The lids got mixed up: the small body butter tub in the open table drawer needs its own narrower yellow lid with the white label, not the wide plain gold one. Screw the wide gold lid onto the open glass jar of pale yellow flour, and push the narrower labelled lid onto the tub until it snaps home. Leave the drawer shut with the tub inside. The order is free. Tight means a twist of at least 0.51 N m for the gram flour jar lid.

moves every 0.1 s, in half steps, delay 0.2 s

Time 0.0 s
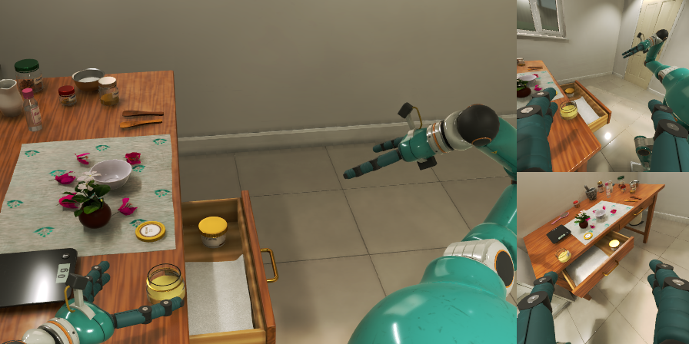C533 R553681536425556535554521582126t500425646i512574647m488574647e644699543 L451682447553518583585494447126t500575645i512426647m488426647e460676336

hold
Re495502504
Re481508514
Re474510519
Re474510517 Le498500501
Re472512517 Le498502501
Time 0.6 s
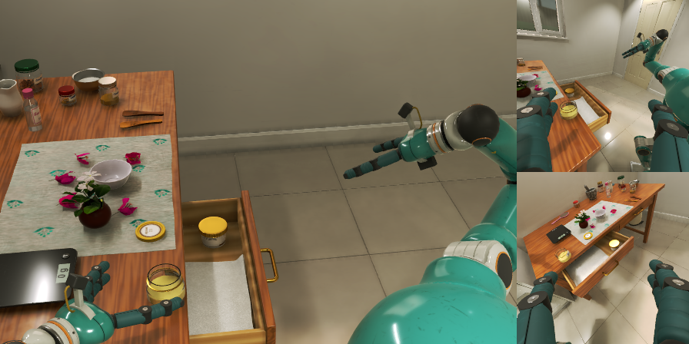C533 R553681536425556535554521582126t500425646i512574647m488574647e642700545 L451682447553518583585495447126t500575645i512426647m488426647e460676336

Re470510518
R501500502e470512518
Re471508515
Re471508515
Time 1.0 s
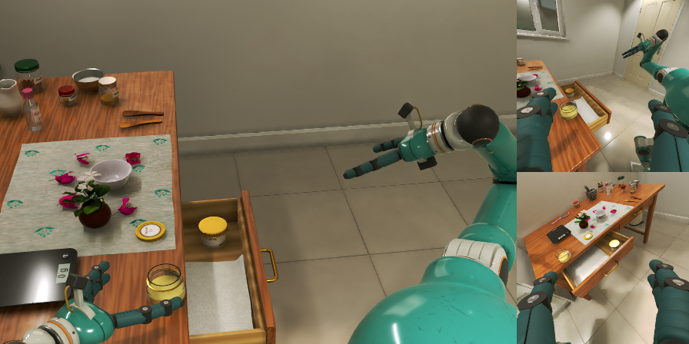C533 R553681536425556535553521582126t500425646i512574647m488574647e634703550 L451682447553518583585494447126t500575645i512426647m488426647e460677336

Re473506513
R500500500e469506514
Re467506515
Re464504513
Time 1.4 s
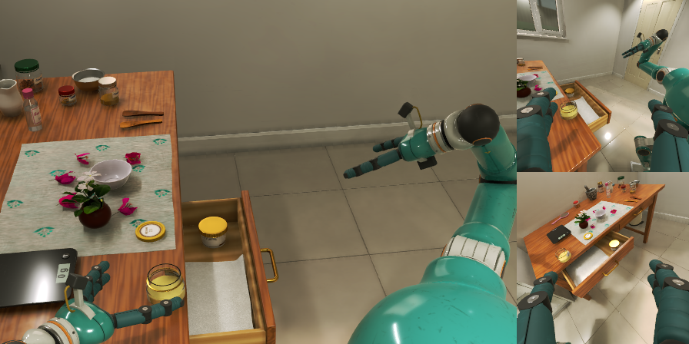C533 R553681536425556535553521582126t500425646i512574647m488574647e628705553 L451682447553518583585494447126t500575645i512426647m488426647e460676336

R499502503t500504500i500496500m500496500e468506512
R485512511503500497500t500512500i500488500m500488500e485508505
R466524524505500494500e502514499
R446538536506498492500t500510499i500490499m500490499
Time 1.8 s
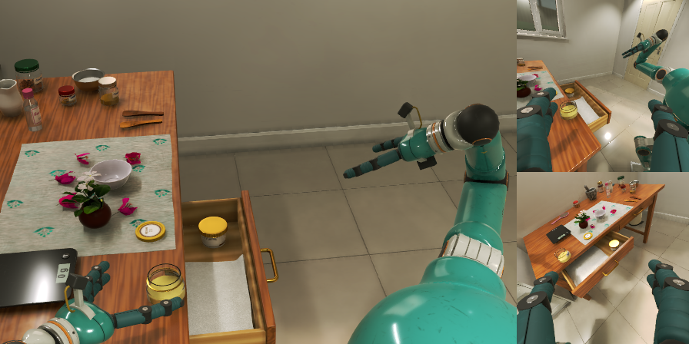C533 R553682536425556535553521582126t500428646i512571647m488571647e622706555 L451682447553518583585494447126t500575645i512426647m488426647e460677336

R432548545506498492500t500507500i500489500m500489500
R425552549508498491500t500506500i500489500m500489500
R424554551510496491500t500506500i500495500m500495500
R424554551507496489500t500506500i500496500m500496500
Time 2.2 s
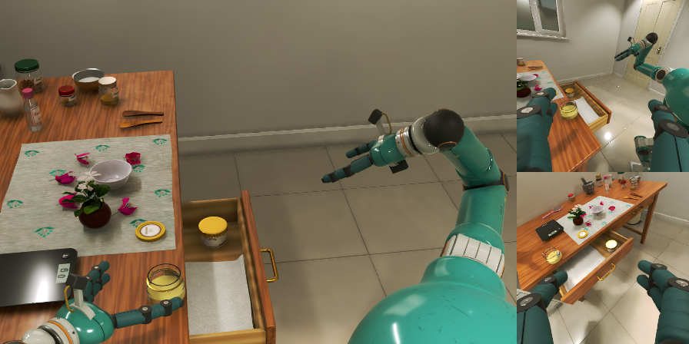C533 R540691545428559536554514583097t500441646i512556647m488556647e622710555 L451682447553518583585494447126t500575645i512426647m488426647e460677336

R423552550507498489500t500505500i500500499m500500499
R422552552505498490500t500502501i500494500m500494500
R425550549505496490500t500500499i500498500m500498500
R434546544503496491500t500500499i500498500m500498500e484434503
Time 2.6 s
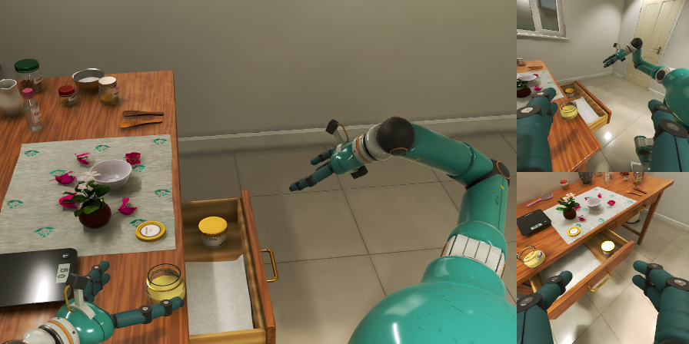C533 R523703556433564538553504585086t500447646i512551646m488551646e622706555 L451682447553518583585494447126t500575645i512426647m488426647e460677336

R446538540502498493500t500510500i500492500m500492500e475464508
R450534541503500495500t500503500i500501500m500501500e451518518 Le498500501
R439540545501500491500i500502500m500502500e422554527
R427550548500498487500e411564524
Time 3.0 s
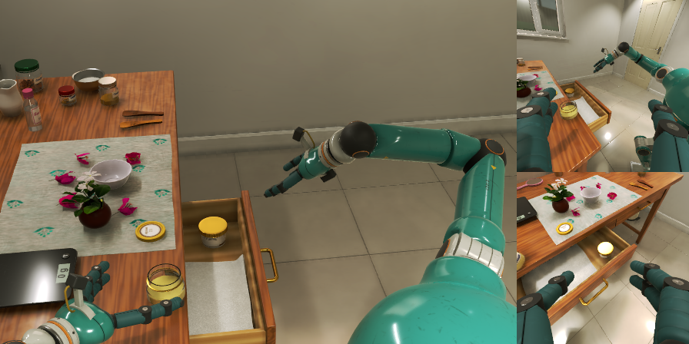C533 R509714567438568538551498586075t500453646i512545647m488545647e615696558 L451682447553518583585494447126t500575645i512426647m488426647e460677336

R422552550500496487500
R423552550498498488500
R426556551498498488500
R428558550499498490500
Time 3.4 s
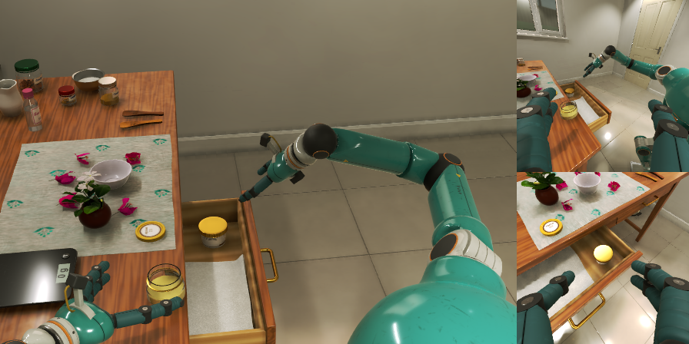C533 R492725577444575536549494587080t500451645i512548646m488548646e595708561 L451682447553518583585494447126t500575645i512426647m488426647e460676336

R433566547499500492500
R443574544500500494500
R453576536
R465568528
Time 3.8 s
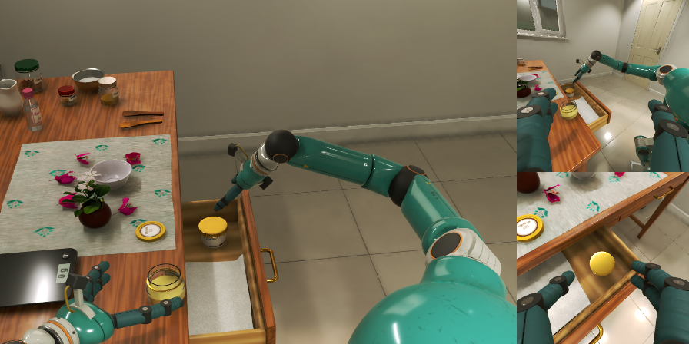C533 R478740587450579535547491588080t500451645i512548646m488548646e579715560 L451682447553518583585494447126t500575645i512426647m488426647e460676336

R479550519
R489532512
R495514506
hold
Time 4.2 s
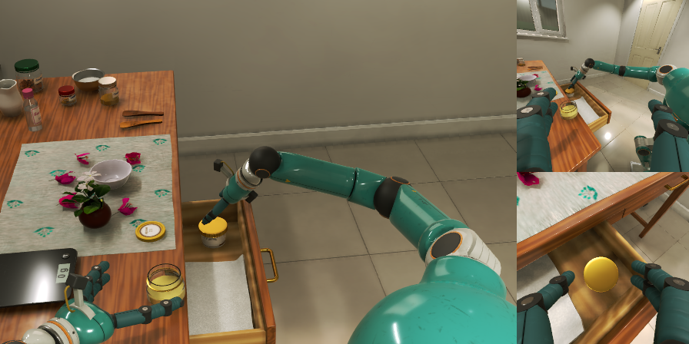C533 R472751591450579535547491588080t500451645i512548646m488548646e574720558 L451682447553518583585494447126t500575645i512426647m488426647e460676336

hold
hold
R498518501
R494538500
R490550501499500498500
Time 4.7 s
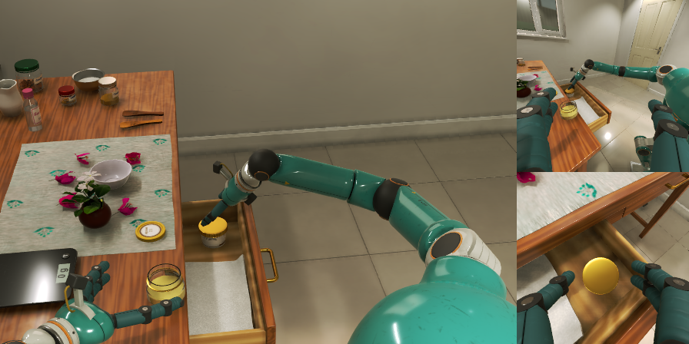C533 R472752591449579535547491588080t500451645i512548646m488548646e574721558 L451682447553518583585494447126t500575645i512426647m488426647e460676336

R487546506
R487536506
R492524507
R495512504
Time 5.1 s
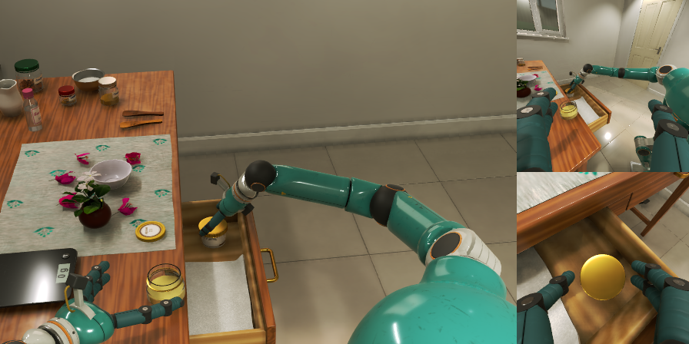C533 R470761592450579535547491588080t500451645i512548646m488548646e572724556 L451682447553518583585494447126t500575645i512426647m488426647e460676336

hold
hold
Rt500504500i500496500m500496500
Rt500505500i500495500m500495500
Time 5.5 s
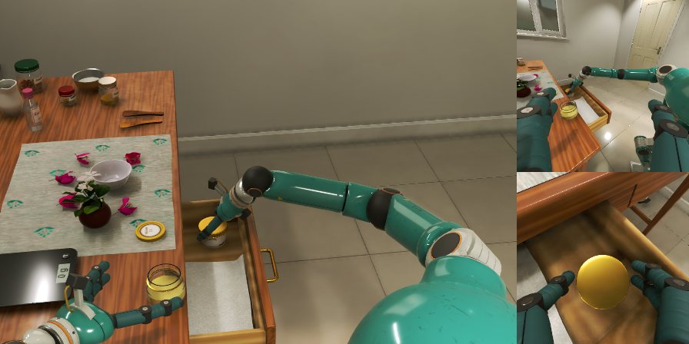C533 R469765593450579535547491588080t500451645i512548646m488548646e571726556 L451682447553518583585494447126t500575645i512426647m488426647e460676336

Ri500495500m500495500
Rt500503500i500495500m500495500
hold
Rt500499500m500499500
Rt500506500i500497500m500496500
Rt500512499i500492499m500491499
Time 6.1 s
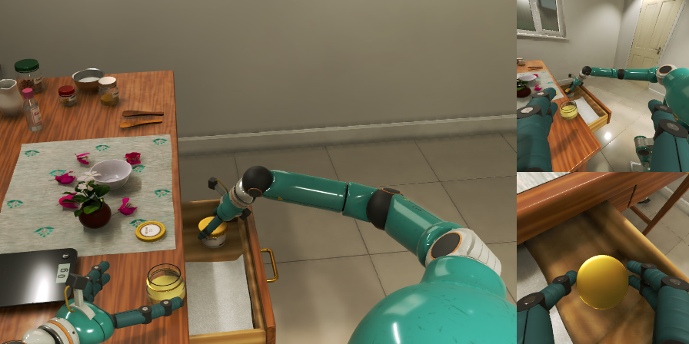C533 R469765593450579535547491588070t500455645i512541646m488543647e571726556 L451682447553518583585494447126t500575645i512426647m488426647e460676336

Rt500516498i500489499m500488499
Rt500511498i500493499m500489499
Rt500509499
Rt500506500i500499501m500490500
Rt500504500i500501500m500492500
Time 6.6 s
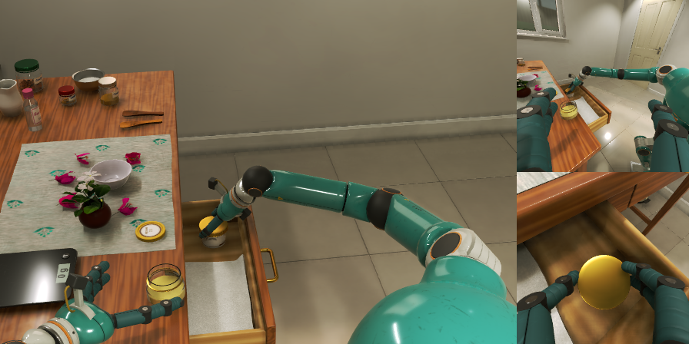C533 R469765593450579535547491588062t500459645i512534646m488543646e571726556 L451682447553518583585494447126t500575645i512426647m488426647e460676336

R500496500t500503500i500502500m500493500 L501500502498500501500t500496500i500504500m500504500
R502484499t500502500i500503500m500494500 L499494509487494500500t500488500i500512500m500512500
R503466497 L497486518475486500500t500488500i500512500m500512500
R506444494t500502500 L496482520470482499500t500490500i500511500m500511500
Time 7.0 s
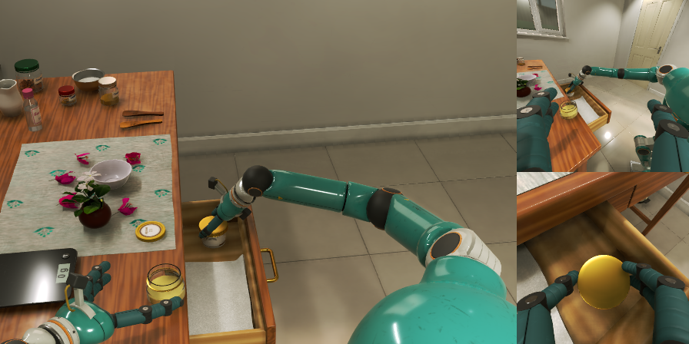C533 R469764593450579535547491588064t500458645i512535646m488543647e571725556 L451682448552520583585493448126t500572646i512429647m488429647e460677336

R511426488t500502500i500502500m500495500 L495482523468480498500t500493500i500511500m500511500
R514410485 L495484525468478498500t500495500i500510500m500510500
R515402481t500502500 L495484525470478497500t500495500i500504500m500504500
R514404466500496500500t500503500 L495484523472476496500t500494500i500503500m500503500
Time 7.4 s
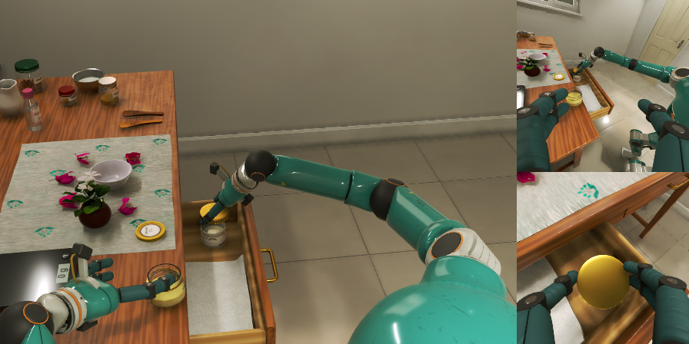C533 R471750591450579535547491588066t500457646i512537646m488543647e572720557 L450679452541538583591482463097t500559646i512445647m488445647e457676338

R509412449499490498500t500504500i500499501m500494500 L495486523473474494500t500498500i500505500m500505500
R503424430499486498500m500493500 L495486525473474494500t500501500i500501500m500501500
R497436419500482500500i500498500m500494500 L496488527473474494500t500499500i500501500m500501500
R495442413500480500500i500499500 L494488527475472493500t500489500i500508500m500508500
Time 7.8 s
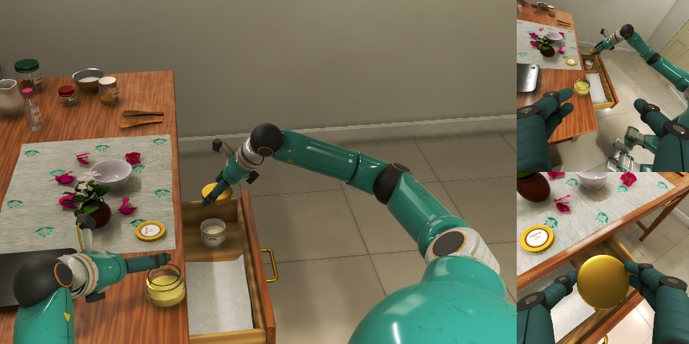C533 R473730582448579533543491590066t500457646i512538647m488543647e573712559 L448676457528554579595473485087t500554646i512450647m488450647e452676345

R497444411499480498500m500495500 L495490525477470493500t500497500i500499500m500499500
R495450405499480498500t500503500i500501500e468488493 L495490525477470495500
R495456405498482501500 L496490527479470494500
R494466401498482501500t500502500m500496500 L495492529481468492500t500502499
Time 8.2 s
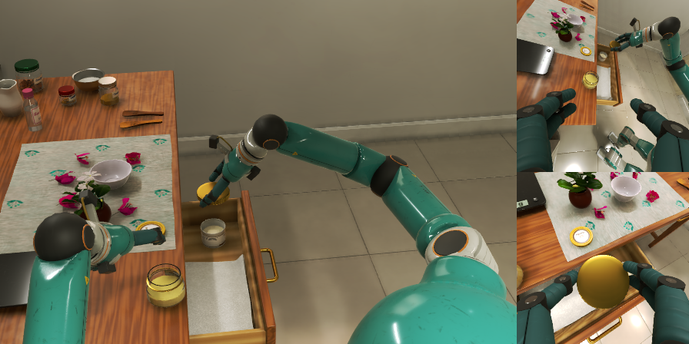C533 R472716560444579524528490596065t500457646i512537647m488543647e569706559 L447674463514569571594468514082t500550646i512451647m488451647e446673359

R495476399500482500500m500495500 L494494527481468493500
R494486397500482500500t500503500 L495494525483468493500e498468547
R494494395500484500500t500504500i500499500m500494500 L496494527485466492500e500470546
R496500394499484498500t500505500 L496496527486466494500e500476546
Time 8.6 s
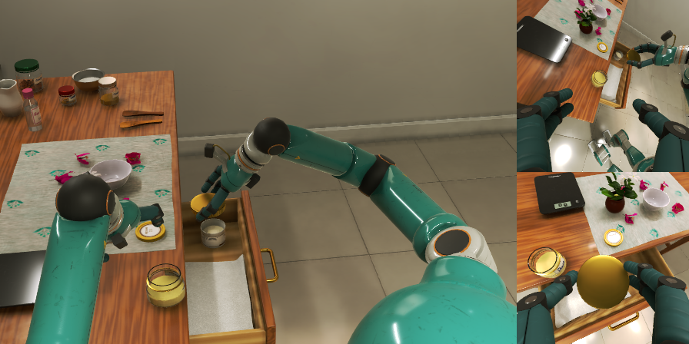C533 R471710537441579516515490598066t500457646i512537647m488543647e561704557 L445672469502578562585466540086t500552645i512449647m488449647e444668370

R492506397499484498500 L494498527487466494500
R481516422498488501500 L494496527489466493500
R473524448498492501500t500503500 L494498527490466495500
R473524475i500501500m500495500 L495498523492470496500
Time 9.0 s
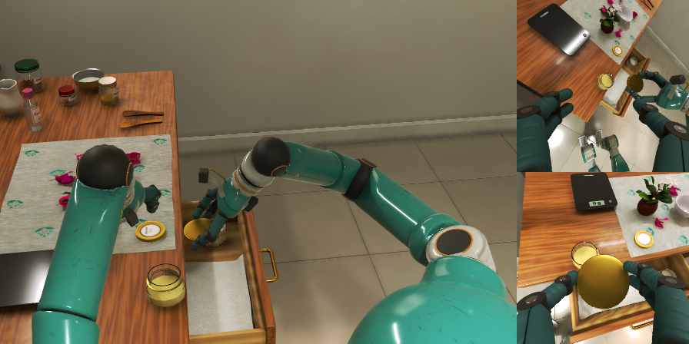C533 R469711517440579511505490599065t500457646i512537647m488543647e553704553 L444672474493583555572466561086t500552645i512449647m488449647e444664378

R479518492500498500500t500502500 L497500516495478497500
R489510499 L499500509497488499500
Rt500503500
Rt500504499i500499499m500493499 L500500500
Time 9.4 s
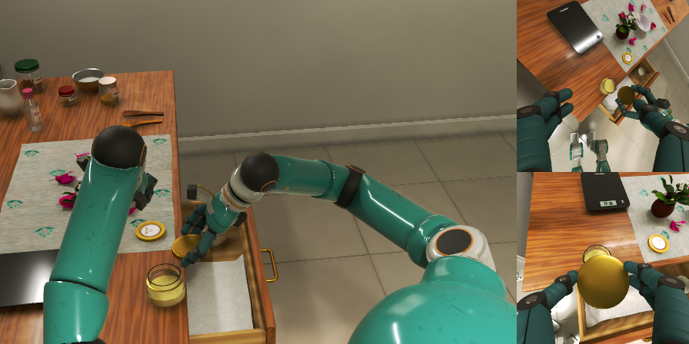C533 R464715512440579508502491600066t500457646i512537647m488543647e547707550 L443672478485587548557468576086t500552645i512449647m488449647e445660387

R500500500t500505499
R497502499i500499500
R485512499t500504500m500495500
R470522497t500503500i500501501
R455532496m500495500
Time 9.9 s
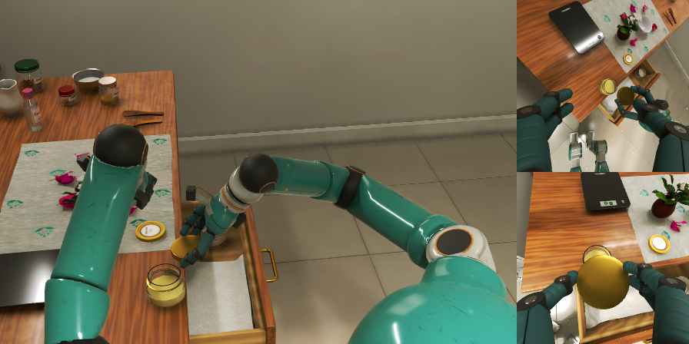C533 R462716512440579508502491600065t500457645i512536646m488543647e547707550 L443671478485587548557468576086t500552645i512449647m488449647e445660387

R448538494i500501500
R454540494t500502500i500501500m500496500
R465536496
R479528498
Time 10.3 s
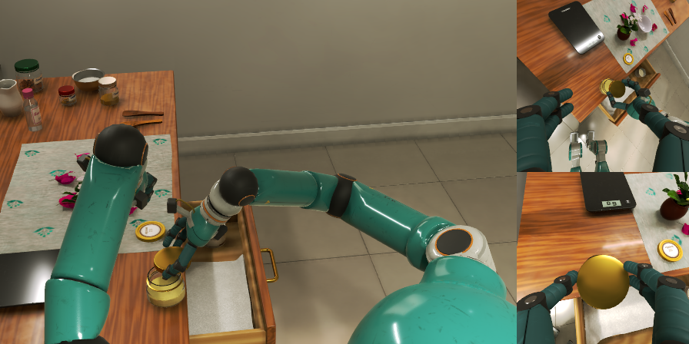C533 R453723511440579508502491600066t500457646i512537647m488543647e543710547 L443672478485587548557468576086t500552645i512449647m488449647e445660387

R489522499t500504500m500494500
R497518499i500499500
R500518500
R501516502
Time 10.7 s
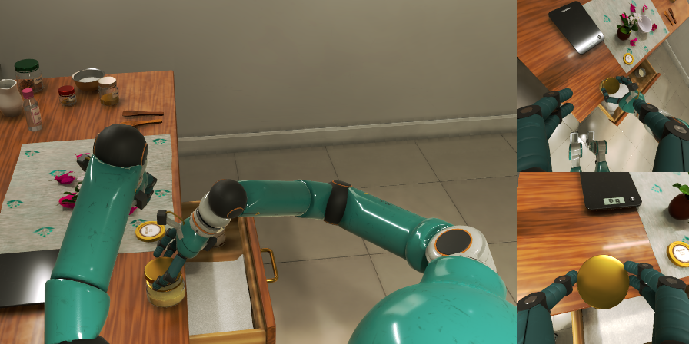C533 R449729511440579509502491600066t500457646i512538647m488543647e541713545 L443672478485587548557468576086t500552645i512449647m488449647e445660387

R500514500
Rm500495500
Rt500503500
R500506500i500501500
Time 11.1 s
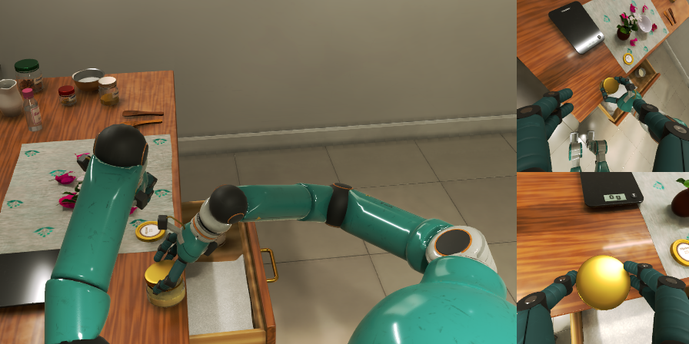C533 R449732511439579509502491600066t500457646i512537647m488543647e542715545 L443671478485587548557468576086t500552645i512449647m488449647e445660387

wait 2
R503504501
R504502501
R504502501i500499500
R504502501t500504500
Rt500505500i500498500m500494500
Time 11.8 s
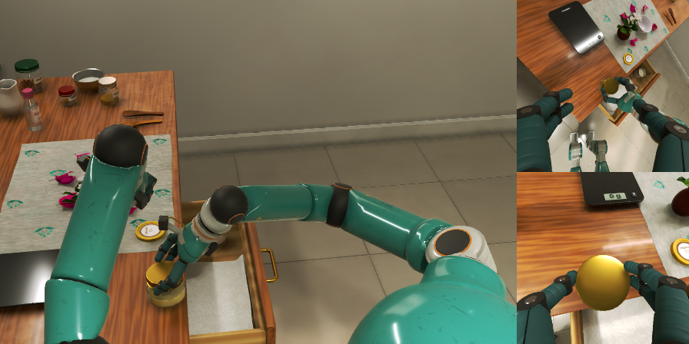C533 R450732511439579509502491600066t500457646i512538647m488542647e542715545 L443672478485587548557468576086t500552645i512449647m488449647e445660387

R502504499t500506499m500494499
R500506500
hold
Rt500504500i500499500
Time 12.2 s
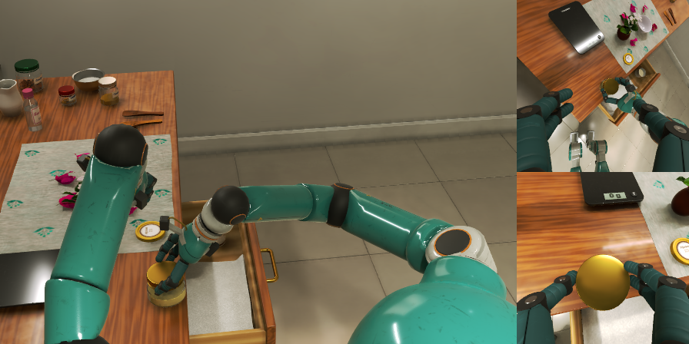C533 R450732511439579509502491600066t500457646i512538647m488542647e542715545 L443672478485587548557468576086t500552645i512449647m488449647e445660387

Rm500495500
Rt500503500i500499500
Ri500501500m500496500
Rt500503500i500501500m500497500
R500502500t500501500i500499500m500499500
Rt500499500i500501500m500501500
R500500500t500498500i500502500m500502500
Rt500499500i500501500m500501500 L501502502499500498500
R500500500t500498500i500502500m500502500 L503512516496492493500
